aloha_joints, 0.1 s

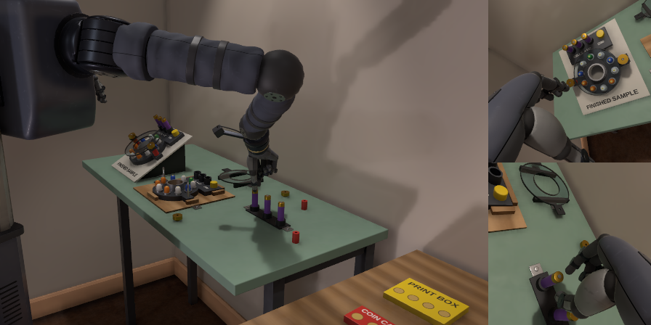R joints 73 69 -106 107 40 -32 52, 506 -312 88, 0 0 -100, 97 26 0, 16, tips 15 26 124, 15 68 125, 7 44 74, -10 40 66, -22 39 60. L joints 40 81 -39 129 63 -65 38, 460 315 274, 1 0 -100, -99 17 -1, 96, tips 15 12 123, 21 -106 124, 4 -106 125, -13 -107 122, -28 -104 102. Torso joints 781. Base. Camera -576 -920 526, 82 49 -29, 52 -86 1
[0.697, 1.409, -0.683, 2.243, 1.098, -1.133, 0.671, 1.00, 0.015, 0.012, 0.123, 0.021, -0.106, 0.124, 0.004, -0.106, 0.125, -0.013, -0.107, 0.122, -0.028, -0.104, 0.102, 1.270, 1.199, -1.852, 1.868, 0.706, -0.564, 0.904, 0.16, 0.015, 0.026, 0.124, 0.015, 0.068, 0.125, 0.007, 0.044, 0.074, -0.010, 0.040, 0.066, -0.022, 0.039, 0.060, 0.781, 0.000, 0.000, 0.000]

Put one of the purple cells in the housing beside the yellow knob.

[0.697, 1.409, -0.683, 2.244, 1.098, -1.133, 0.672, 1.00, 0.015, 0.012, 0.123, 0.021, -0.106, 0.124, 0.004, -0.106, 0.125, -0.013, -0.107, 0.122, -0.028, -0.104, 0.102, 1.238, 1.156, -1.840, 1.830, 0.671, -0.558, 0.939, 0.16, 0.015, 0.026, 0.124, 0.015, 0.068, 0.125, 0.006, 0.044, 0.075, -0.010, 0.040, 0.066, -0.021, 0.039, 0.059, 0.781, 0.000, 0.000, 0.000]
